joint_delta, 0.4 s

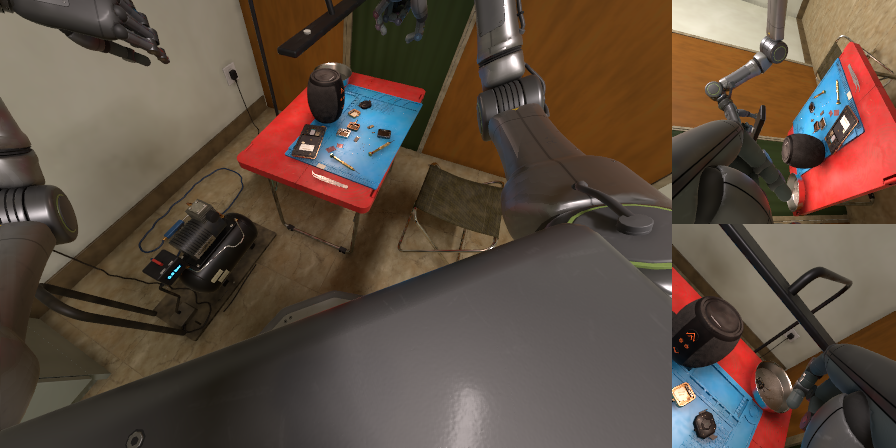R joints 59 47 77 61 -94 -35, 787 -438 212, 25 -12 -96, 70 71 9, 35, tips 18 20 134, 18 93 136, 7 52 88, -12 48 78, -25 46 71. L joints 63 29 90 82 -97 -72, 730 152 263, 58 -31 -75, 36 93 -11, 11, tips 18 -35 148, 18 -77 150, 7 -52 88, -12 -48 78, -26 -46 71. Torso joints 200. Camera 119 -24 474, 49 -17 -85, -33 -94 0

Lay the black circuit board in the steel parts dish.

R497503507495512509502t498498503i500501502m500500499r500500500l501499499 Lt500500500i500500500m500499499r500499499l501500500
